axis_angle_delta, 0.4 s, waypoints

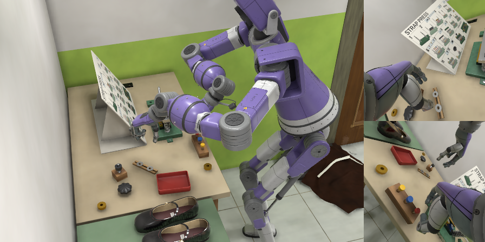R 340 73 69, 13 -22 -97, 86 51 0, 16, tips 17 25 106, 17 69 108, 6 43 74, -10 40 66. L 528 219 142, 0 0 -100, -94 35 0, 53, tips 15 -13 124, 24 -80 125, 6 -81 125, -10 -41 66. Base. Camera 335 1490 1155, 4 -80 -59, -100 -2 -3

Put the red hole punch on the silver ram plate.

right position: 0.2 0.0 -2.8; rotation: 0.83 -0.42 -0.37 0.1; gripper: 0.9; thumb: 0.0 0.5 0.0; index: 0.0 -0.6 0.0; middle: -0.1 0.0 0.0; ring: 0.0 0.0 -0.1
left position: 0.0 0.0 0.0; gripper: 5.3; thumb: 0.0 0.0 0.0; index: 0.0 0.0 0.0; middle: 0.0 0.0 0.0; ring: 0.0 0.0 0.0
base: 0.0 0.0 0.0
